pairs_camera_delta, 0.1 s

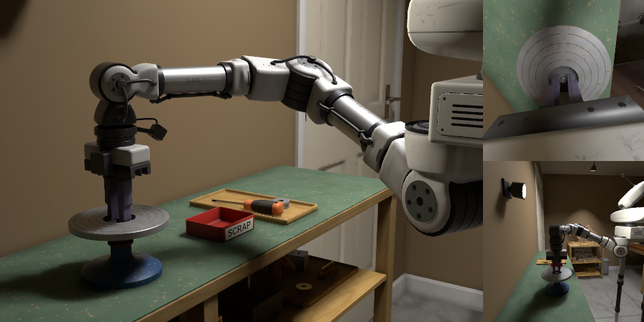R -210 90 1008, 0 98 21, 83 12 -55, 16. Base. Camera 405, -1 -98 -21

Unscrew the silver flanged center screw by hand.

position x=+0 y=+0 z=+0 rotation rx=-0.1 ry=+13.0 rz=+2.6 grip=-9
